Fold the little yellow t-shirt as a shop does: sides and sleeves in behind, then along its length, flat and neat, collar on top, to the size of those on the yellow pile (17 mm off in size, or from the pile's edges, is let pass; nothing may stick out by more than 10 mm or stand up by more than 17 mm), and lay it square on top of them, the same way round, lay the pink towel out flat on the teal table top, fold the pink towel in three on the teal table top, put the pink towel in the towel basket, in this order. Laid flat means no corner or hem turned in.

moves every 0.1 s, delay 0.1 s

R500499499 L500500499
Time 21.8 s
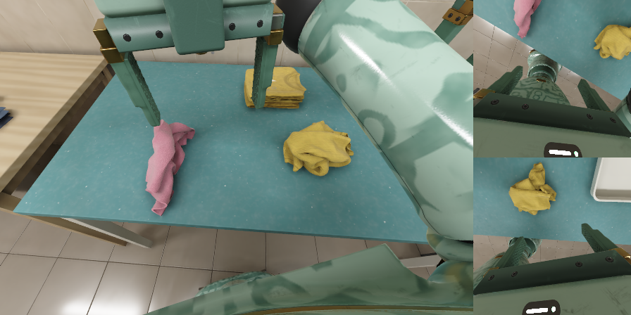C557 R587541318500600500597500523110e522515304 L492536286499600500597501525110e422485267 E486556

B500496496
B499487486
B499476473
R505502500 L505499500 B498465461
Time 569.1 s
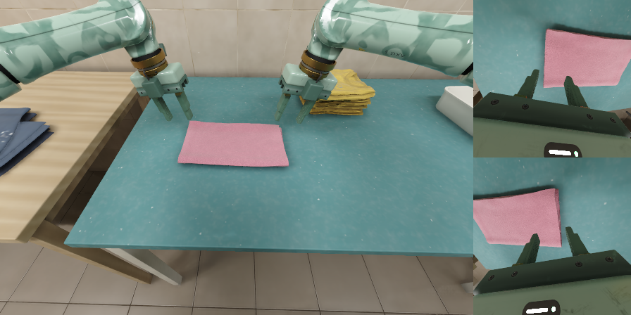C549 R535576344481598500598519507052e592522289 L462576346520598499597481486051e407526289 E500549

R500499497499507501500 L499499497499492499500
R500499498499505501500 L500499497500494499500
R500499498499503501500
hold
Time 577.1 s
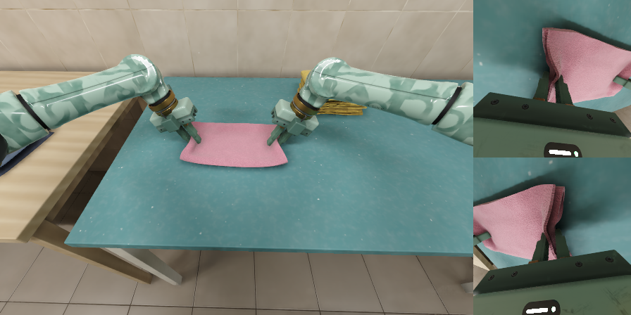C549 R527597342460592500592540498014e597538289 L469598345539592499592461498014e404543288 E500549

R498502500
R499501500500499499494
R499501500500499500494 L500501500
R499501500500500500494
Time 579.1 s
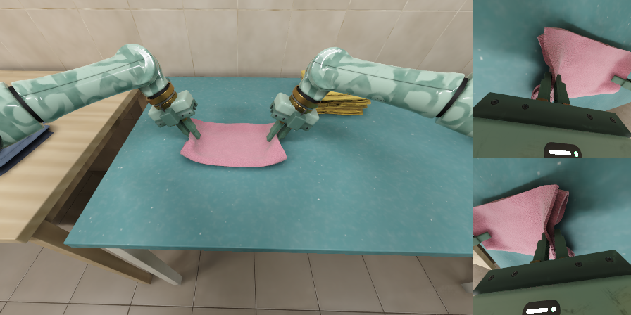C549 R526592342461592501592539498012e596535289 L470592345539592499592461498008e404540288 E500549

R498487499 L502487499
R498486499 L502486499
R499486499 L502486499
R499487499 L502486499
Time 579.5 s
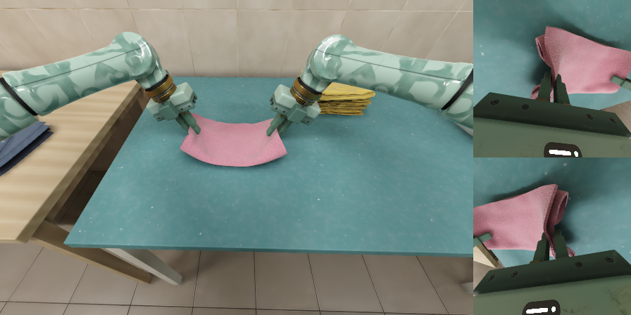C549 R525587342461592501592539498012e596533289 L471587344539592500592461498008e404537288 E500549

R499488500 L501487500
R499490500 L501490500
R499493499 L501493499
hold
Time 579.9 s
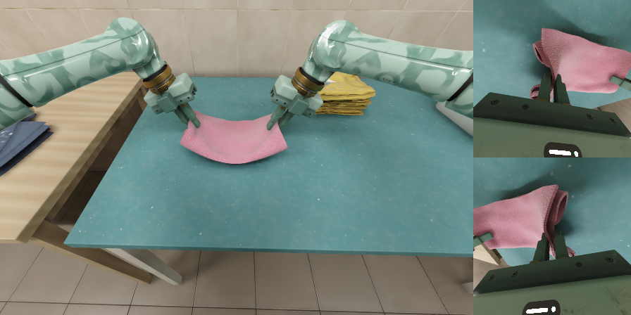C549 R525582342461592501592539498012e595530289 L472582345539592500592461498008e405535288 E500549

hold
R500499500
hold
hold
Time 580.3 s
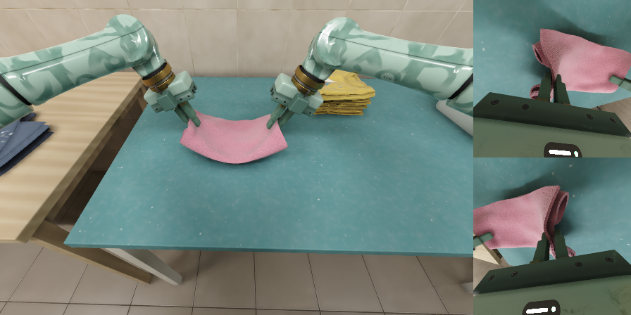C549 R524581342461592501592539498012e595530289 L472581344539592500592461498008e405534288 E500549

hold
R500496499 L500496499
R500492499 L500492499
R500488499 L499488499
R500486499 L499486499
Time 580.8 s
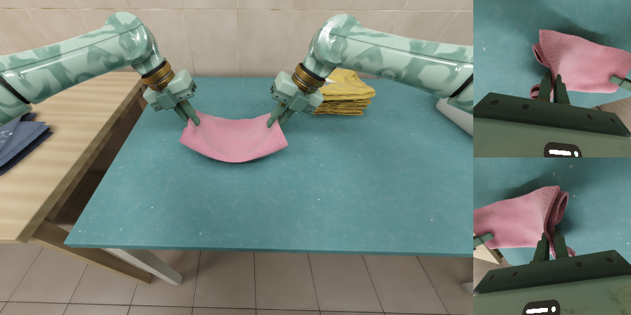C549 R524579342461592501592539498012e595529289 L472580344539592500592461498008e405533288 E500549

R500483500 L500483499
R500481500 L500481498
R500479499 L500479498
R500479499500499500500 L500478499
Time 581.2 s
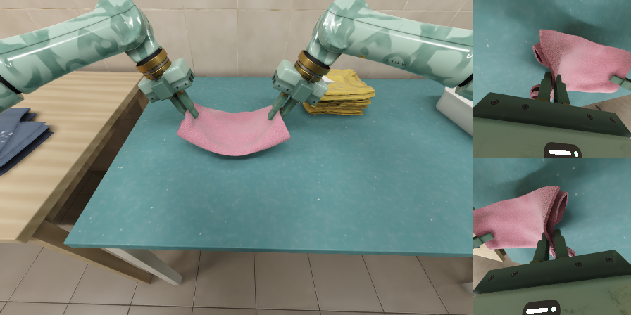C549 R524573342461592501592539498012e595526289 L472573344539592500592461498008e405530288 E500549

R500478500 L501478499499500500500
R500478500 L500479498
R500478499 L500479498
R500479499e497486498 L500478499
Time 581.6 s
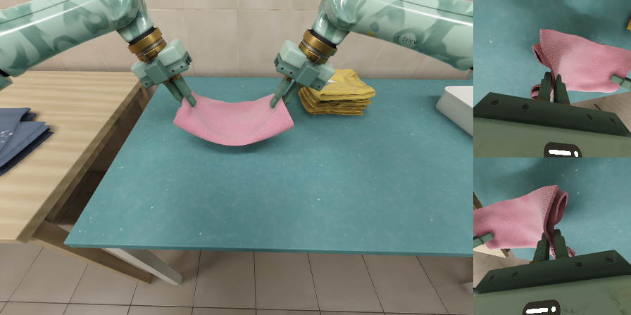C549 R524564343461592501592539499012e593521288 L471564344539592499592461498008e406525288 E500549

R500480499 L500480499
R500481500 L500481499500499500500
R500484500500499501500 L500484498
R500486499 L500486499
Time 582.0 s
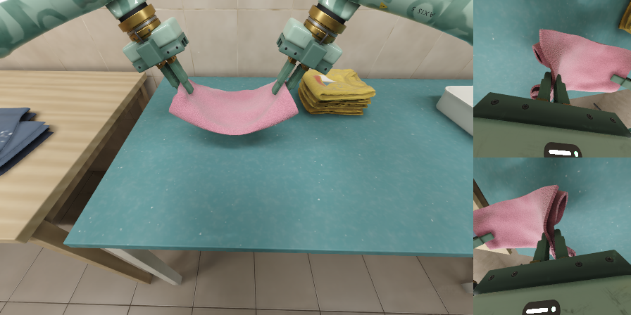C549 R525555343461592501592539499012e592516288 L472555344539592499592461499008e407520287 E500549

R500489499500500500500 L500489499
R500492499 L500492499
R500496499 L500496499
hold
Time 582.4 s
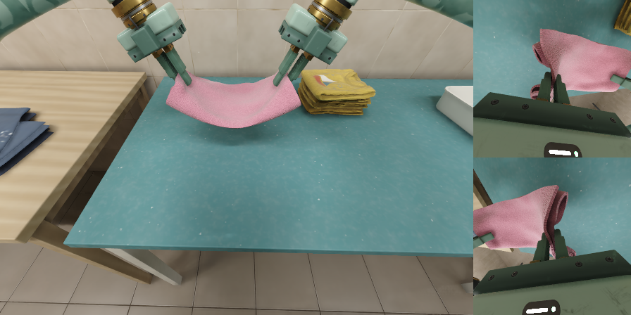C549 R525551343461592500592539499012e591514288 L471551344539592499592461499008e408518287 E500549

hold
E495500
E475500
E445500
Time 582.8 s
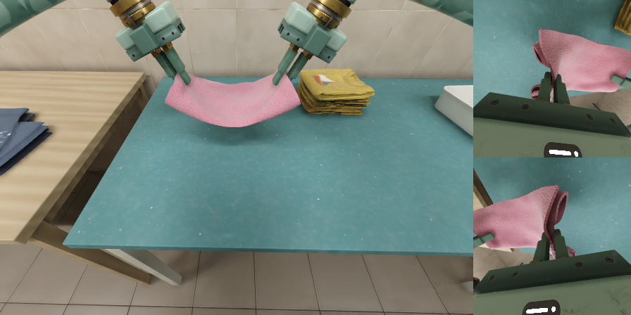C549 R523550343461592500592539500012e590514289 L470550343539592500592461500008e408518286 E499549

E411500
E382500
E363500
L500499499 E353500
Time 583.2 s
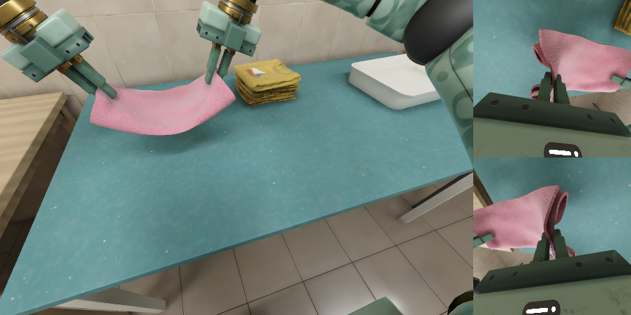C549 R478550343464592485585539534012e560514317 L428551324536592514586461534008e391518248 E478549

E358500
E374500
E401500
E436500
